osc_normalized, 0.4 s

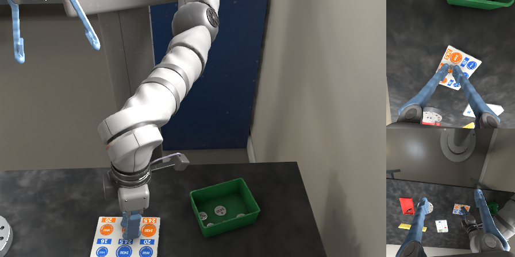R 375 -180 1108, 0 0 -100, 0 100 0, 124. L 628 -124 841, -1 -12 -99, 100 -5 0, 11. Camera 1041 -130 1485, -69 23 -69, 32 95 0

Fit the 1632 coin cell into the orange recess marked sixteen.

[0.000, 0.000, 0.000, 0.000, 0.000, 0.000, -1.00, -0.010, -0.028, 0.032, 0.000, 0.000, 0.000, 0.88]
